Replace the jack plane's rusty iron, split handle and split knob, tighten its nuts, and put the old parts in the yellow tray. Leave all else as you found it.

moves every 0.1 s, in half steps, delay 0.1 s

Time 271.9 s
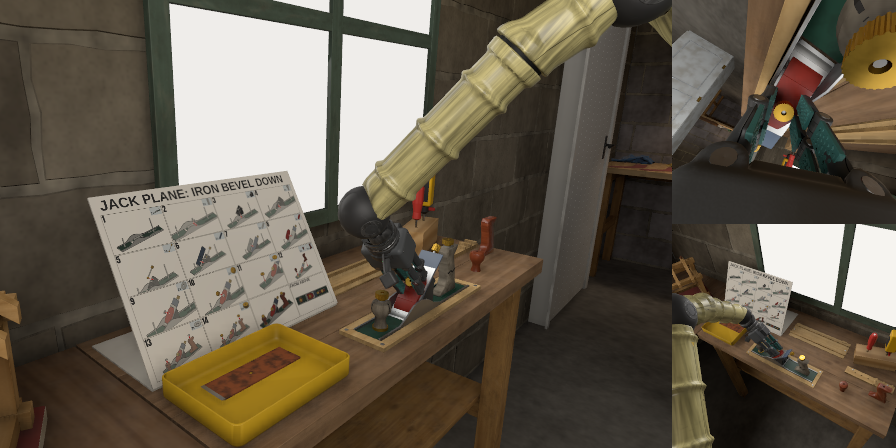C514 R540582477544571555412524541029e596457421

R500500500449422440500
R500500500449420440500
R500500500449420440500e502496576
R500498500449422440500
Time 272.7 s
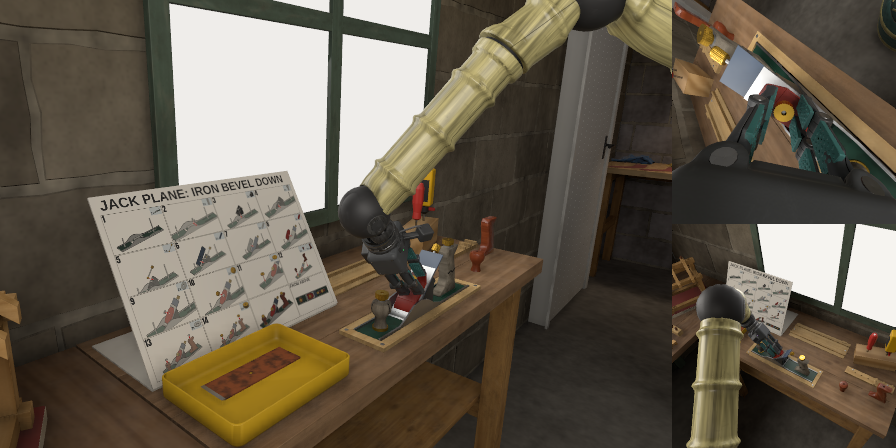C514 R540582477544571555495563422029e598455452

R502502498449422440500
R502500500449420440500
R500498500449420440500
R500500498449422440500e506520553
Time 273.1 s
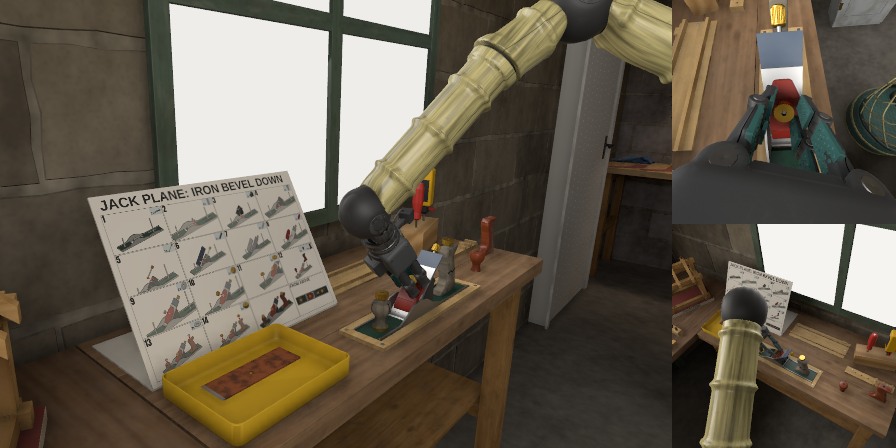C514 R540582477544571555570511429029e599458467

R500500500451424440500
R500502502452424442500
R500500500452424442500e507522543
R502498498450424442500
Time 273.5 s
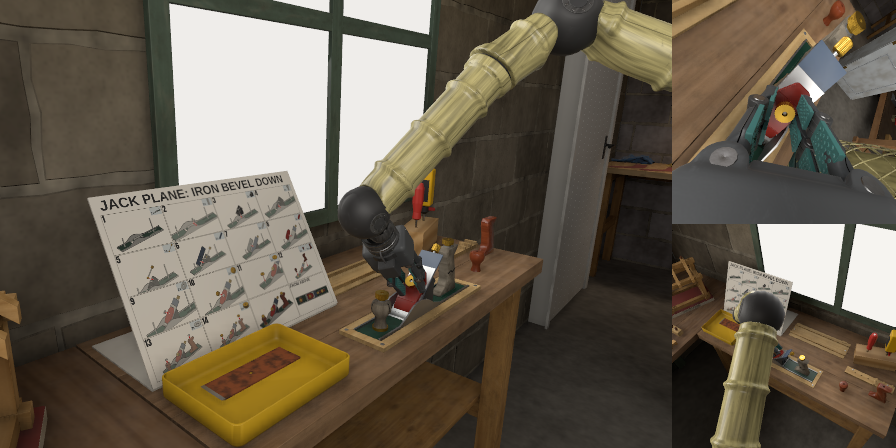C514 R540582477544571555589457484029e600463477

R502500500450426442500
R500500500452426442500e505522533
R500500498452424442500
R500500500452424442500
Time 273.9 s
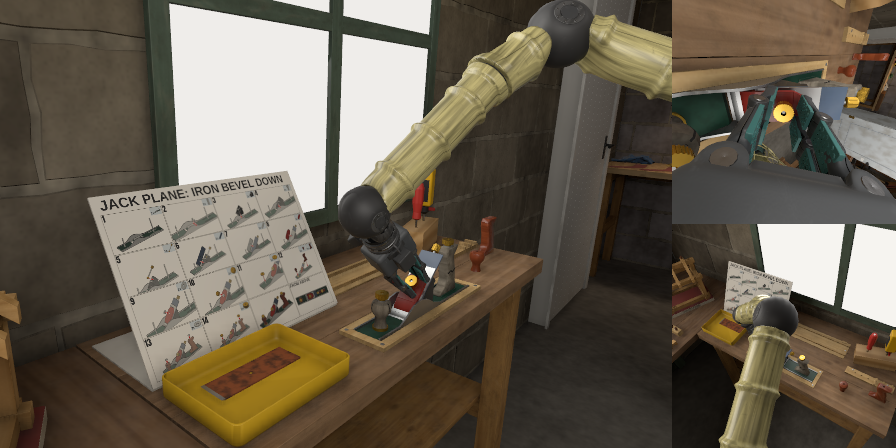C514 R540582477544571555552430548029e601468485

R500500500450424442500e504522528
R500500500452428444483
R502500500469450461500
R502500500487480485500
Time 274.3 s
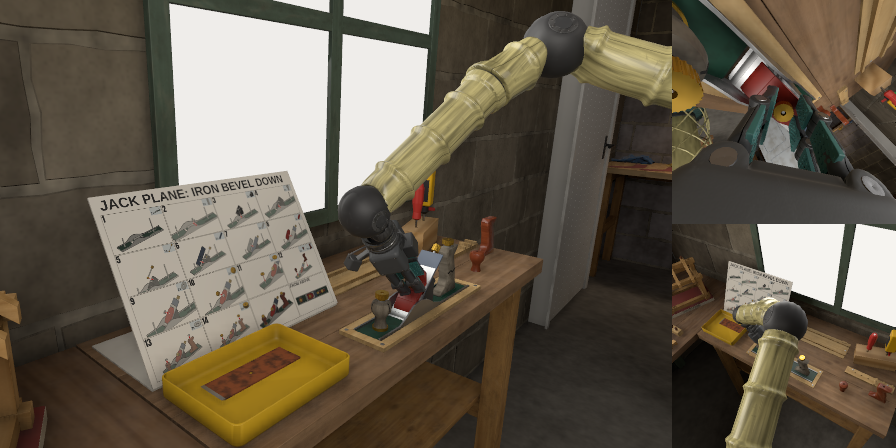C514 R540583477544571555493442581020e602471489

hold
R500500500502502502500
R500500498517526519500e493478467
R500500500537558543490
